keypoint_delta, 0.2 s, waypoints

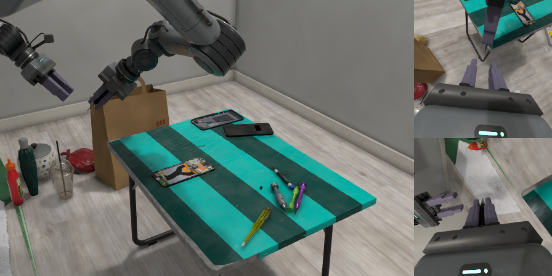R -317 524 1202, -72 70 6, 68 71 -15, 13. L -404 500 1214, 69 72 -5, -7 0 -100, 29. Base. Camera 637, 0 47 88, 100 0 0

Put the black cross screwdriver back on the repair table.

R491507505507506496489488504 L504503499499501500499501500 B500500500
